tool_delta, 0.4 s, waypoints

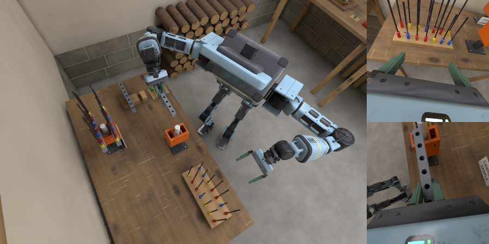R -53 889 628, 30 79 -53, -88 0 -48, 22. L 374 981 256, -75 57 -32, -39 0 92, 110. Base. Camera 1876, 6 88 47, 100 -7 0

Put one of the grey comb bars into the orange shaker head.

R581481542500501500478 L500500500 B500500500
